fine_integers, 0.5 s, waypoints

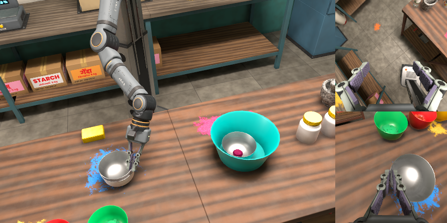R 414 -709 82, 6 -62 -78, -96 -25 12, 6. L 388 329 511, 39 14 -91, 11 -99 -11, 106. Camera 911 -1159 913, -43 61 -67, 85 52 -8
41396,-70942,8197,20710,-15346,6088,598,38818,32874,51137,-29450,-1317,-6174,10600

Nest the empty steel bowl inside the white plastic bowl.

41406,-70942,8091,20757,-15397,6079,3013,38825,32830,51154,-29454,-1317,-6183,10600
